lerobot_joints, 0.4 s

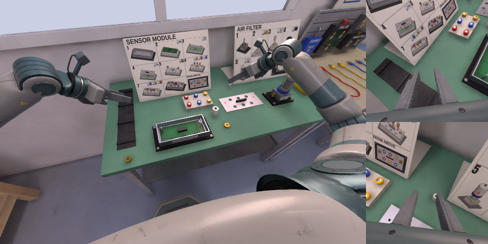R joints 29 64 -13 110 -110 76 6, 638 -455 939, 58 22 -78, 35 -94 0, 43. L joints 69 47 -61 127 -111 72 26, 590 99 988, 42 -51 -75, -77 -64 0, 34. Torso joints 655. Camera 126 -22 1371, 57 -17 -80, -28 -96 0
{"right_j1.pos": 28.6, "right_j2.pos": 64.0, "right_j3.pos": -12.9, "right_j4.pos": 110.5, "right_j5.pos": -110.2, "right_j6.pos": 75.6, "right_j7.pos": 5.7, "right_grip.pos": 33, "left_j1.pos": 69.4, "left_j2.pos": 46.8, "left_j3.pos": -60.7, "left_j4.pos": 127.0, "left_j5.pos": -110.7, "left_j6.pos": 72.0, "left_j7.pos": 25.8, "left_grip.pos": 26, "t1.pos": 654.7}

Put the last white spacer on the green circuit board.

{"right_j1.pos": 29.8, "right_j2.pos": 63.3, "right_j3.pos": -13.6, "right_j4.pos": 108.0, "right_j5.pos": -114.0, "right_j6.pos": 75.6, "right_j7.pos": 8.4, "right_grip.pos": 33, "left_j1.pos": 69.4, "left_j2.pos": 46.8, "left_j3.pos": -60.7, "left_j4.pos": 127.0, "left_j5.pos": -110.7, "left_j6.pos": 72.0, "left_j7.pos": 25.8, "left_grip.pos": 26, "t1.pos": 654.7}
